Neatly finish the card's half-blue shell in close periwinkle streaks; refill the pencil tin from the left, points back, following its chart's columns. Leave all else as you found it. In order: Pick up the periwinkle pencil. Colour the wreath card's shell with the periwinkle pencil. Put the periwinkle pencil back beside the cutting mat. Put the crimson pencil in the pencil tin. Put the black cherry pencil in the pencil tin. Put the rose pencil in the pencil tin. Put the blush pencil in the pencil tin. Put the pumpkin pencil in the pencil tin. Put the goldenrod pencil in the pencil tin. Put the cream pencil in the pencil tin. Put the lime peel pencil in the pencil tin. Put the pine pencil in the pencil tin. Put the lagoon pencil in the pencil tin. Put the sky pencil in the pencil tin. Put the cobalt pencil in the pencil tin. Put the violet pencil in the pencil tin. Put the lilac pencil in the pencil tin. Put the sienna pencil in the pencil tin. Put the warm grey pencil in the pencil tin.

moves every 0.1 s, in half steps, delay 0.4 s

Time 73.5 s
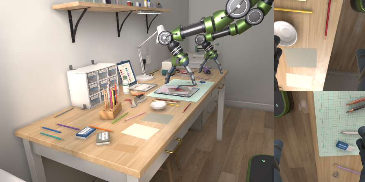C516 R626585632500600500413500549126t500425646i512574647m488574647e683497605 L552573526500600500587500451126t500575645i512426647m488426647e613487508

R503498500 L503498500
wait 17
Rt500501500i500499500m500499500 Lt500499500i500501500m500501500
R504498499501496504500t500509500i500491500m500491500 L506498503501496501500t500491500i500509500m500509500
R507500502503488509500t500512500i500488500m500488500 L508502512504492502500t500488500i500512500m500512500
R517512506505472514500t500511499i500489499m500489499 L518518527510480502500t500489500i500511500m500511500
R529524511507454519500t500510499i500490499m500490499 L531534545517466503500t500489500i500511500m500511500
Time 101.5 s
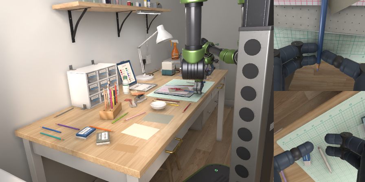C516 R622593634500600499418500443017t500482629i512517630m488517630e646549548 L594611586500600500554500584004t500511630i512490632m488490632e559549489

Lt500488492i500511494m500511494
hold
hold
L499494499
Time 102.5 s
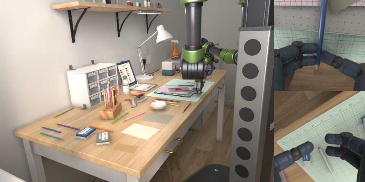C516 R622593634500600499418500443017t500482629i512517630m488517630e646549548 L594610586500600500554500584001t500509627i512490630m488490630e559549489

L465468525514540512500
Rt500492508 L454470533519554515500
Ri500504503m500504503 L447472540522564515500
L445476544525570512500
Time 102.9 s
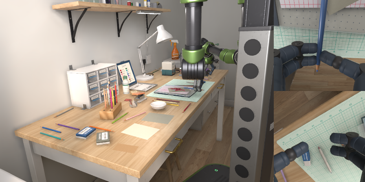C516 R622593634500600499418500443049t500466634i512532636m488532636e646549548 L593605587499600501557500582001t500509627i512490630m488490630e559549489

L448480547528572509500
L452486548531572506500
R500498497 L456490547534572501500t500489493i500512493m500512493
R493490493500498500500 L459494547538570497500
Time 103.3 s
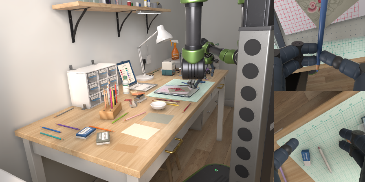C516 R622593634500600499418500443072t500454645i512543646m488543646e646549548 L585600593493599512579498561001t500509627i512490630m488490630e559549491

R483482485500494500500 L459498544540570493500
R460482469500482500500 L459500541541568488500
R435490454500464500500 L457502539544566486500
R414510444500440500500 L455504537547564486500
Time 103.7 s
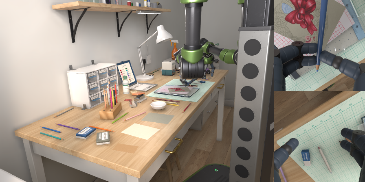C516 R622593634500600499418500443074t500454645i512545646m488545646e646549548 L577598601500595531597493524001t500509627i512490630m488491630e558549494

R404528440500422500500 L452504534550562486500
R398538442500410503500 L455504531551558490500
R394542444500406503500 L458504529551554493500
R391534446500414503500 L468504525545544498500
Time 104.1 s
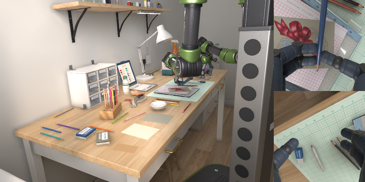C516 R615591629500600500425500434074t500454645i512545646m488545646e649549546 L571598609521585549597485483001t500509627i512491630m488491630e555548501

R390528445499426501500 L477504519538534500500
R398520451499444501500 L487508512527522502500
R413518458499462501500 L493510507516514502500
R441518470500478503500 Lt500489494
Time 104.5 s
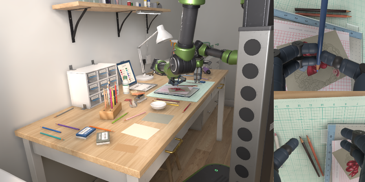C516 R598597620501600500466500406074t500454645i512545646m488545646e654548544 L564599614544567560585490448001t500509627i512491630m488491630e549545511

R465518481
R485520490 L501500499501500501500
R493520496499498501500 L501500499
R497516497
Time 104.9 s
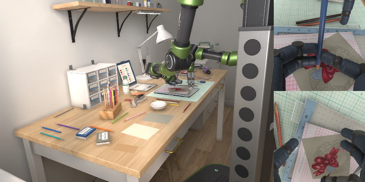C516 R582601612501600499497499400074t500454645i512545646m488545646e653549548 L562600617552558563578499437001t500509627i512491630m488491630e547543515

R500512497
R501510499
R501508499
R501508499
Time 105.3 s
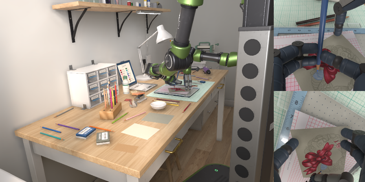C516 R579604611500600499500499400074t500454645i512545646m488545646e652549548 L562601617552558563577500436001t500509628i512491630m488491630e547543515

Rt500499500
R501510499
hold
hold
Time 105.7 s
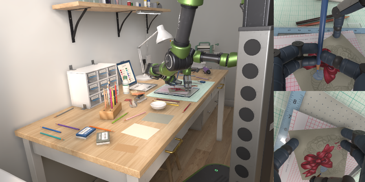C516 R579605611500600499500499400073t500454645i512545646m488545646e652549548 L562601617552558563577500436001t500509628i512491630m488491630e547543515

Rt500499501 L499502496
L499504490
L496508484
Ri500500501 L498510480
Rm500500501 L498510483
Rt500498501 L498508486
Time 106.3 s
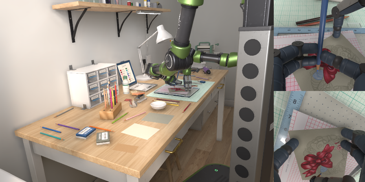C516 R579605611500600499500499400073t500455645i512545646m488545646e652549548 L562601617552558563577500437001t500509628i512491630m488491630e547543515

Rt500498500 L499506493
L499508496
hold
hold
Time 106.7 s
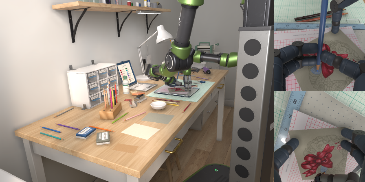C516 R579605611500600500500500400073t500455646i512545647m488545647e652549548 L561603614552558563577500437001t500509628i512491630m488491630e547544513

Rt500497500
hold
Ri500501500
hold
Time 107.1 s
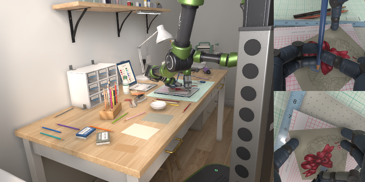C516 R579605611500600499500499400073t500454645i512545647m488545647e652549548 L561604613552558563577500437001t500509628i512491630m488491630e547544513

Rm500501500
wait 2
Ri500501500 L503500500
hold
L497498506
L490498510
Rt500497501 L487498518
Rm500501500 L490500521
L494500517
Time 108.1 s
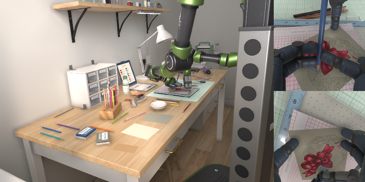C516 R579605611500600499500499400074t500454645i512545647m488545647e652549548 L561604613552558563577500437001t500509628i512491630m488491630e547544513

Rt500496500 L497500508
L502500493
L506500483
L512500478
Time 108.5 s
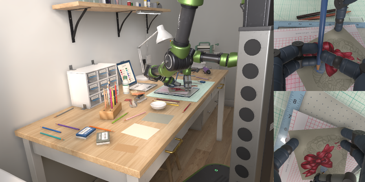C516 R579605611500600500500500400073t500454646i512545647m488545647e652549548 L559604616552558563577500436001t500509628i512491630m488491630e545542517

L515500481
Ri500502500 L512500486
hold
L496500501
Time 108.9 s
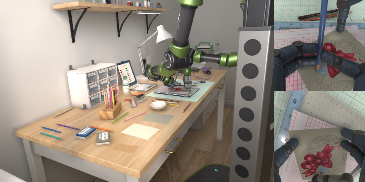C516 R578605611500600500500500400074t500454646i512545646m488545646e652549548 L559604615552558563577500437001t500509628i512491630m488491630e546543515

L488500511
L487500518
L489500524
L494500517t500489494i500512492
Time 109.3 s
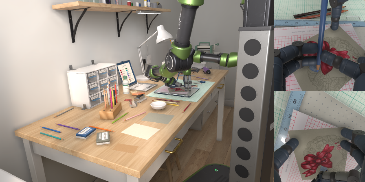C516 R578605611500600500500500400074t500454646i512545646m488545646e652549548 L561604613552558563577500437001t500509628i512491630m488491630e547544513

hold
Rm500502501 L502500493
Rt500496500 L505500482
L511500476
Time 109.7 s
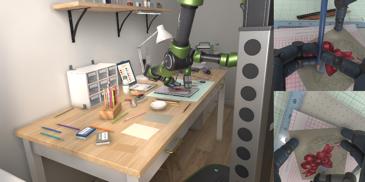C516 R578605611500600500500500400074t500454646i512545646m488545646e652549548 L559604616552558563577500436001t500509628i512491630m488491630e545542517

L515500478
Rt500496500
hold
hold
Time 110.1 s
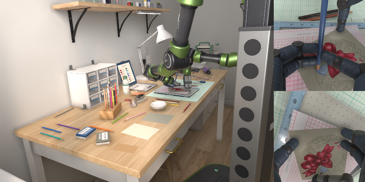C516 R578605611500600499500499400074t500454646i512545646m488545647e652549548 L559604615552558563577500437001t500509628i512491630m488491629e546543515

hold
Ri500501501m500503500
hold
L496500501
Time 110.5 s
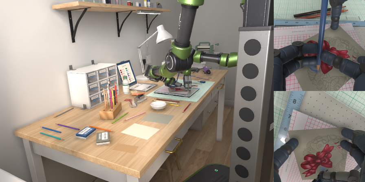C516 R578605611500600499500499400074t500454645i512546646m488544647e652549548 L561604613552558563577500437001t500509628i512491630m488491629e547544513

L490500507
L487500515
L488500522
Ri500501500 L492500521
L495500513
L499500501
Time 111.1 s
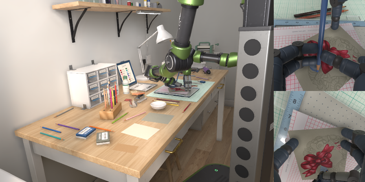C516 R578605611500600499500499400075t500454645i512545647m488546647e652549549 L560604614552558563577500436001t500509628i512491630m488491629e546543514

L502500487
Rm500500501 L508500479
Rm500500501 L513500476
Rm500499500 L513500482
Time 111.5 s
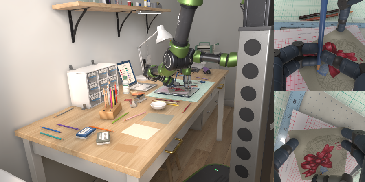C516 R578605611500600499500499400075t500454645i512545647m488546647e652549548 L558604617552558563577500436001t500509628i512491630m488491629e545542517

hold
L500500500
L491500508
Rm500499500 L488500517
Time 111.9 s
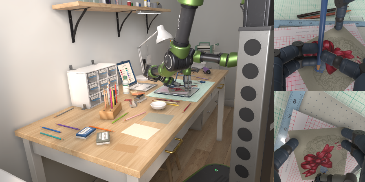C516 R578605611500600499500499400075t500454645i512545647m488546647e652549548 L560604614552558563577500437001t500509628i512491630m488491629e547544513

L490500521
L492500518
hold
Rm500498500 L500500500
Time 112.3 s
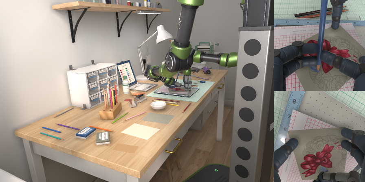C516 R578605611500600499500499400075t500453645i512545647m488546647e652549548 L559604614552558563577500437001t500509628i512491630m488491629e546543514

L503500489
L508500482
Rt500497501 L510500479
L512500483
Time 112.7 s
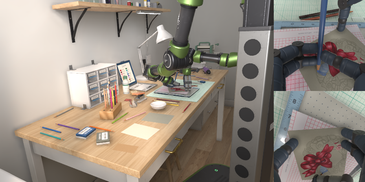C516 R578605611500600499500499400075t500453645i512545646m488546647e652549549 L558604616552558563577500436001t500509628i512491630m488491629e545542517

L509500489
Rt500498500m500498500 L501500499
L493500507
L490500512
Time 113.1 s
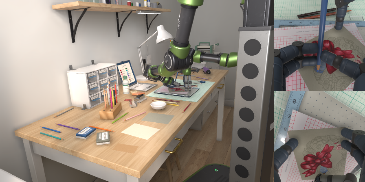C516 R578605611500600499500499400075t500453646i512545646m488546646e652549548 L559604614552558563577500437001t500509628i512491630m488491629e546544513

Rm500497500 L490500518
L494500517
Ri500501501
L500500500
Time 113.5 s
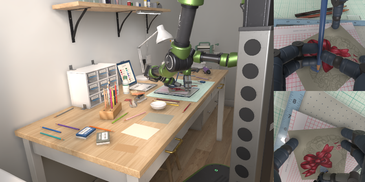C516 R578605611500600500500500400075t500453646i512545646m488546646e652549548 L559604614552558563577500437001t500509628i512491630m488491629e546543514

L503500489
Rm500498501 L508500482
L512500480
L512500483
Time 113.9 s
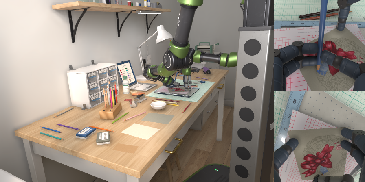C516 R578605611500600499500499400074t500454646i512545647m488545646e652549548 L558604616552558563577500437001t500509628i512491630m488491629e545542516

hold
Rm500499500 L501500499
Rt500499500m500501500 L493500507
L490500512
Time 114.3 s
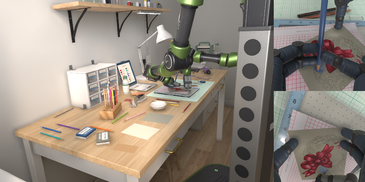C516 R578605611500600499500499400074t500453646i512545647m488544647e652549549 L559604614552558563577500437001t500509628i512491630m488491629e546544513

Ri500501500 L490500518
L493500515
Ri500501500 L496500510
L500500500
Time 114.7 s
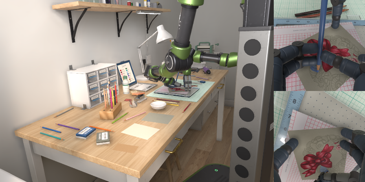C516 R578605611500600499500499400074t500454645i512545647m488544647e652549549 L559604613552558563577500437001t500509628i512491630m488491629e546544514

Rm500501500 L504500490
L509500483
L512500480
L510500485
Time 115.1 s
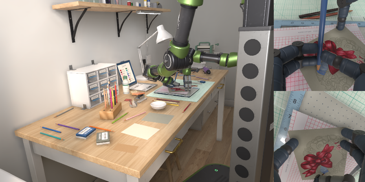C516 R578605611500600499500499400074t500454645i512545647m488544647e652549549 L558604616552558563577500436001t500509628i512491630m488491629e545543516

Rm500502500
hold
hold
L496500504
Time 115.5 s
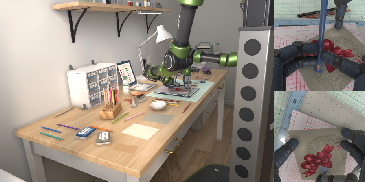C516 R578605611500600499500499400074t500454645i512545647m488544647e652549548 L559604613552558563577500437001t500509628i512491630m488491629e546544513

Rt500498501 L493500510
L490500515
L491500517
Rm500502500 L494500514
L497500506
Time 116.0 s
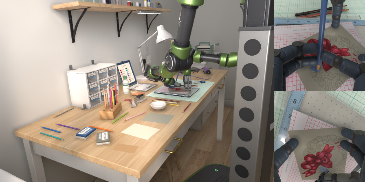C516 R578605611500600499500499400074t500454645i512545647m488544646e652549549 L559604613552558563577500437001t500509628i512491630m488491629e546544513

Ri500499500m500503500 L502500496
Ri500499500 L506500486
Rt500498500 L510500482
L512500483
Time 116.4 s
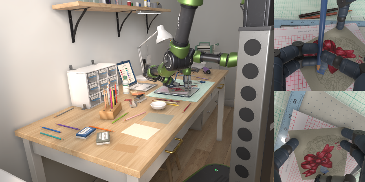C516 R578605611500600500500500400074t500454646i512545647m488544646e652549548 L558604616552558563577500436001t500509628i512491630m488491629e545542516

L509500489
Rm500503501
L497500503
L491500508
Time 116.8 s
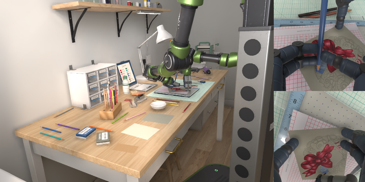C516 R578605611500600500500500400074t500454646i512545646m488544646e652549548 L558604614552558563577500437001t500509628i512491630m488491629e546544513

L491500514
Rm500504501 L493500515
L496500510
Rm500504500 L497500503
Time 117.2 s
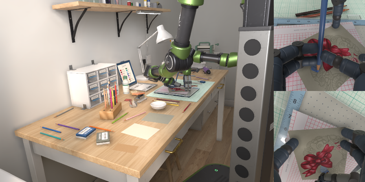C516 R578605611500600500500500400074t500454646i512545646m488544647e652549548 L559604613552558563577500437001t500509628i512491630m488491629e546544513

Rt500498500 L500500494m500510494
L505500487
L510500485
L510500485
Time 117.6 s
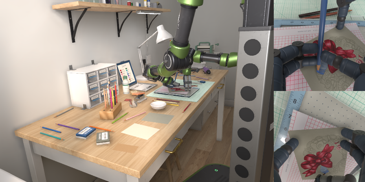C516 R578605611500600499500499400074t500454646i512545646m488544647e652549548 L558604615552558563577500436001t500509629i512491630m488491629e545543516

L509500489
Rm500505500
L499500501
L494500506
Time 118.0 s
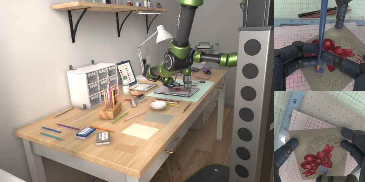C516 R578605611500600499500499400074t500454645i512545646m488544647e652549548 L558604614552558563577500437001t500509628i512491630m488491629e546544513

L491500511
L493500513
Ri500500501 L496500510
L497500503
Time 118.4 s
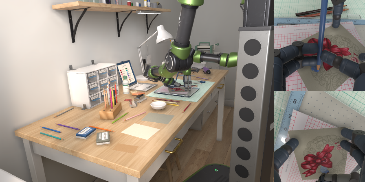C516 R578605611500600499500499400074t500454645i512545646m488545646e652549548 L559604613552558563577500437001t500509629i512491630m488491629e546544513

Rt500497500 L502500496
L504500490
L509500486
Ri500501500m500498500 L510500488
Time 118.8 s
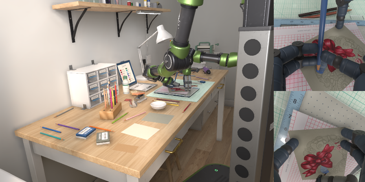C516 R578605611500600499500499400074t500454645i512545647m488545646e652549548 L558604615552558563577500436001t500509628i512491630m488491629e545543515

Rm500497500 L507500490t500488493m500510495
Rm500496500
L499500501
Rt500499500i500502500m500496500 L494500506
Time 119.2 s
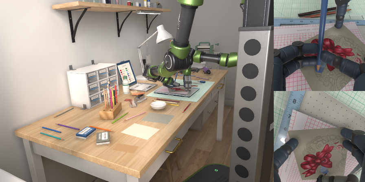C516 R578605611500600499500499400076t500453645i512544647m488549647e652549549 L558604613552558563577500437001t500509628i512491630m488491629e546544513

Rm500496500 L491500511
Rt500499501i500502501m500496501 L493500513
Rm500495500 L496500510
Ri500503501 L497500503
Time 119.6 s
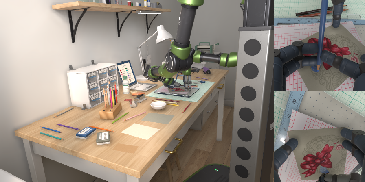C516 R578605611500600499500499400076t500453645i512544646m488547646e652549548 L559604613552558563577500437001t500509628i512491630m488491630e546544513

Rm500495500 L502500496
L504500490
Rm500501500 L509500486
L510500488
